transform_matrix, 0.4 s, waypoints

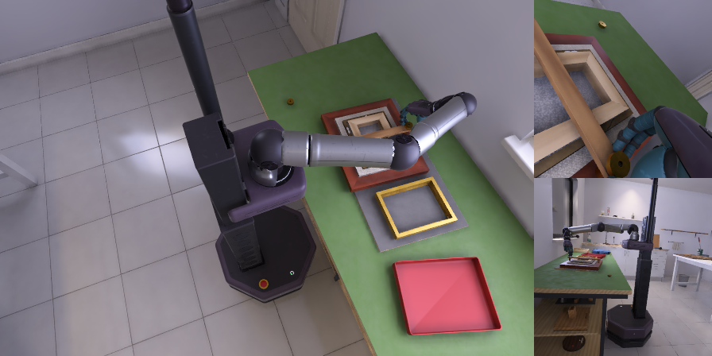R 649 69 917, 0 -1 -100, -36 93 0, 27, tips 15 24 125, 24 66 125, 6 66 125, -10 43 56, -22 42 51. Base. Camera -83 -459 1989, 12 43 -90, 94 -35 -4
matrix: -0.934 -0.357 -0.002 0.649 -0.357 0.934 -0.006 0.069 0.004 -0.004 -1.000 0.917; gripper: 0.027; thumb: 0.015 0.024 0.125; index: 0.024 0.066 0.125; middle: 0.006 0.066 0.125; ring: -0.010 0.043 0.056; little: -0.022 0.042 0.051
base: 0.000 0.000 0.000

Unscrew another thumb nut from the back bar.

matrix: -0.825 0.565 -0.004 0.648 0.565 0.825 0.000 0.068 0.003 -0.003 -1.000 0.917; gripper: 0.036; thumb: 0.015 0.021 0.125; index: 0.024 0.071 0.125; middle: 0.006 0.072 0.126; ring: -0.010 0.041 0.061; little: -0.021 0.040 0.056
